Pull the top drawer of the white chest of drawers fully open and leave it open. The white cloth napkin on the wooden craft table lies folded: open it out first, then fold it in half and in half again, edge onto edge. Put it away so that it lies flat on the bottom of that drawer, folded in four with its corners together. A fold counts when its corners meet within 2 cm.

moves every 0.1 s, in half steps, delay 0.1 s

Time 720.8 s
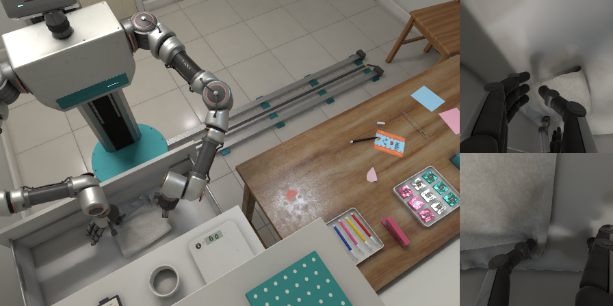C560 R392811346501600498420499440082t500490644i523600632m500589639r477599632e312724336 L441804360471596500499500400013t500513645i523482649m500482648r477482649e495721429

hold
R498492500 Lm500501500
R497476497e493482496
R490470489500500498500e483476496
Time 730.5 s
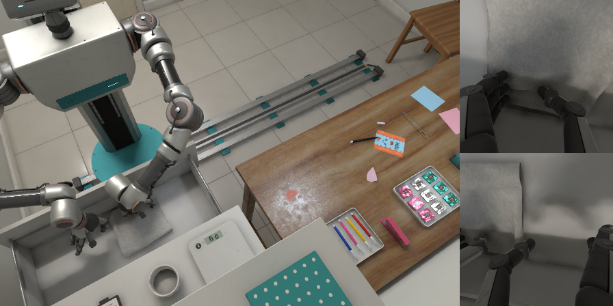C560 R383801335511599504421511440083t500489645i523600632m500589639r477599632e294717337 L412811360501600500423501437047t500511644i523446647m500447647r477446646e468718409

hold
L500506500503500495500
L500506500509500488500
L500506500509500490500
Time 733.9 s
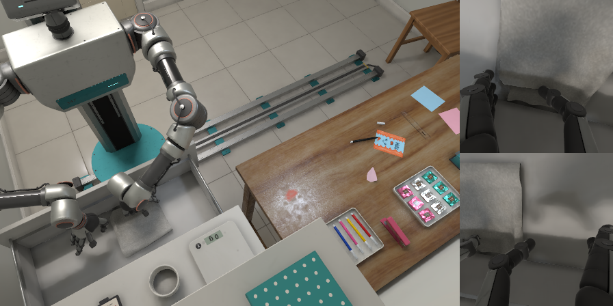C560 R383801335512599504421512440083t500489645i523600632m500589639r477599632e294717337 L414807360498600501428499431071t500512644i523424646m500424646r477424646e471716410

L523498499502480507500
L525498500504478507500e523498514
L524498502504478507500
L525498500503480505500
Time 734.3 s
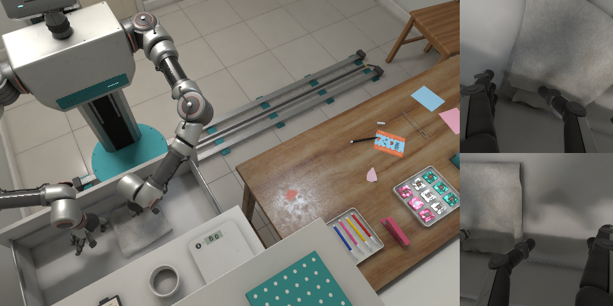C560 R383801335512599504421512440083t500489645i523600632m500589639r477599632e294717337 L419806360492600503440498420071t500512644i523424646m500424646r477424646e476716413

L525498500503480505500
L525498500502478507500
L522498501504480507500
L522498501504480507500
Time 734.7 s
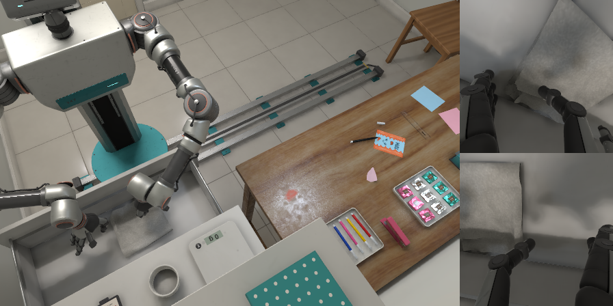C560 R383801335512599504421512440083t500489645i523600632m500589639r477599632e294717337 L424806360487599503454497411071t500512644i523424646m500424646r477424646e481717417

L525496500502478507500
L525496500502478507500
L523498499502480507500
L523498499502480507500
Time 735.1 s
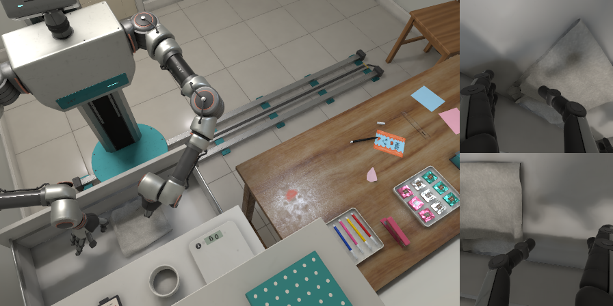C560 R383801335512599504421512440083t500489645i523600632m500589639r477599632e294717337 L429805360481598503469497405071t500512644i523424646m500424646r477424646e486718420

L525498500504480507500
L525498500505480505500
L525498500503478505500
L522498501502480507500
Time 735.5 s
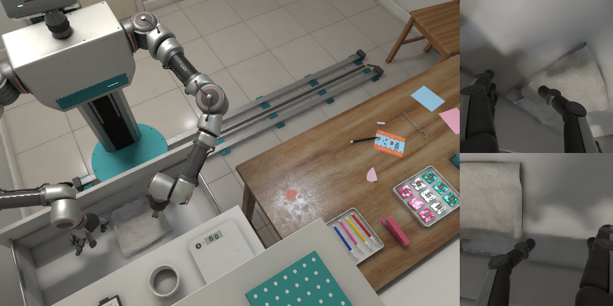C560 R383801335512599504421512440083t500489645i523600632m500589639r477599632e294717337 L435804360476597503484499401071t500512644i523424646m500424646r477424646e490719424

L520498501502482507500
L518498500501484504500
L513498499501488502500
L506500499501494502500
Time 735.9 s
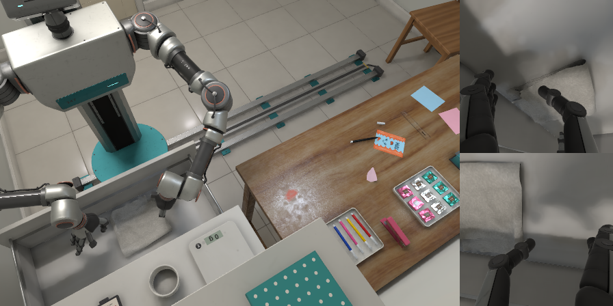C560 R383801335512599504421512440083t500489645i523600632m500589639r477599632e294717337 L439804360472596500497500400071t500512644i523424646m500424646r477424646e494720428

L502500500
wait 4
Li500503500m500502499r500503500
Li500513504m500512504r500515504
Li500515504m500515504r500515504
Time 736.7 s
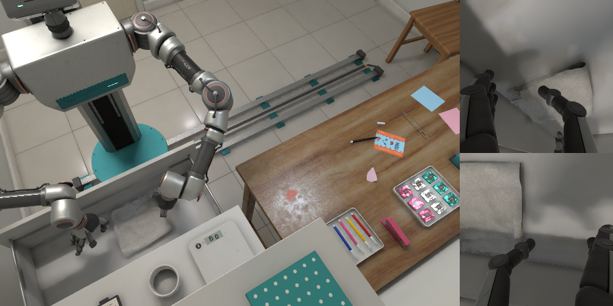C560 R383801335511599504421512440083t500489645i523600632m500589639r477599632e294717337 L439804360471596500499500400070t500512644i523424646m500424646r477425646e494720429

Li500516504m500516504r500516504
Li500512502m500512502r500512502
Li500510501m500510501r500510500
Lt500501501i500508500m500508500r500508500
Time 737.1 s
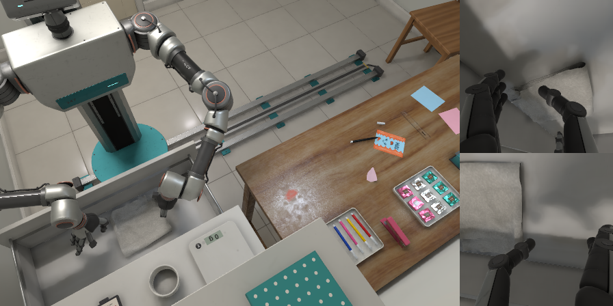C560 R383801335511599504421512440083t500489645i523600632m500589639r477599632e294717337 L439804360471596500499500400054t500512644i523441650m500441650r477442650e494720429

Li500507499m500508499r500507499
Li500507499m500507499r500507499
Li500507499m500507499r500507498
Li500507498m500507498r500507498
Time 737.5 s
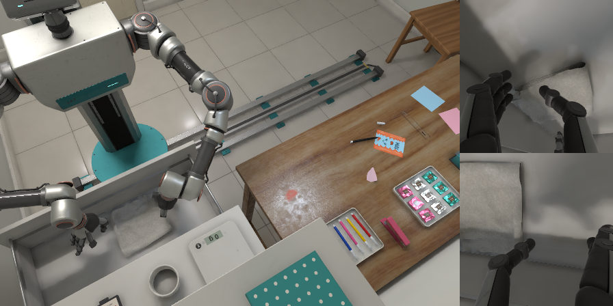C560 R383801335511599504421512440083t500489645i523600632m500589639r477599632e294717337 L439804360471596500499500400045t500514645i523451650m500451650r477452650e494720429

Li500507498m500507498r500507498
Li500506498m500507498r500506498
L492500500499508496500i500505498m500505498
L485498501498514491500m500503499
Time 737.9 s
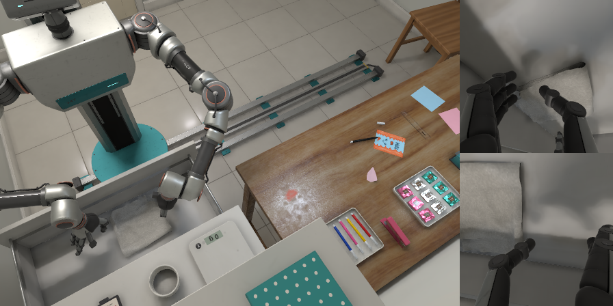C560 R383801335511599504421512440083t500489645i523600632m500589639r477599632e294717337 L439804360471596500499500400037t500514646i523459648m500459648r477460647e494720429

L482496500497518489500
L482496500497520489500
L479496501498520491500
L480496499499518489500
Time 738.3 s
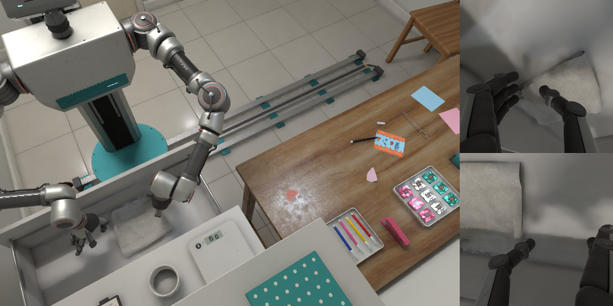C560 R383801335511599504421512440083t500489645i523600632m500589639r477599632e294717337 L436803360477597501488499401034t500514646i523463647m500462647r477462647e491718425

L480496499497518489500
L481496502497520489500
L481496502497520489500
L480496499497520489500
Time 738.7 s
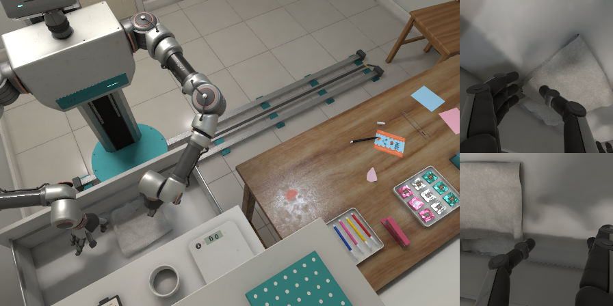C560 R383801335511599504421512440083t500489645i523600632m500589639r477599632e294717337 L432803360486599502471498404034t500514646i523463646m500462647r477462647e487715421

L479496501496520491500
L481498502498518491500
L479498501499518489500
L478498499499520489500
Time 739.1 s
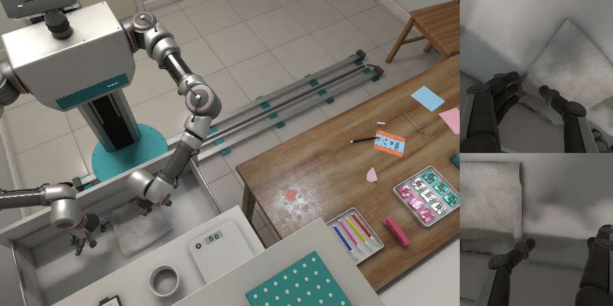C560 R383801335511599504421512440083t500489645i523600632m500589639r477599632e294717337 L427802361494600501457499410034t500514646i523463646m500462647r477462647e482713417

L475500500500520492500
L475502502501520494500
L475504502503522495500
L472504503505522495500
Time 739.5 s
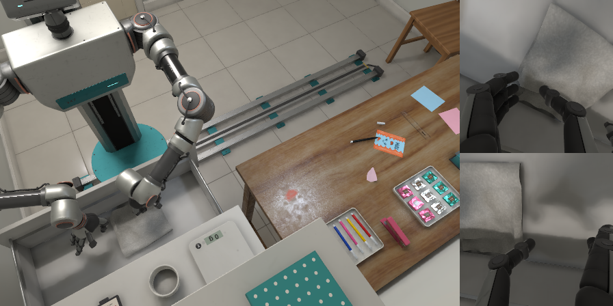C560 R383801335511599504421512440083t500489645i523600632m500589639r477599632e294717337 L422802361501600502444502417034t500514645i523463646m500462647r477462647e477711413

L472504503505520495500
L472506503505520495500
L473506502505520497500
L475504502503520497500
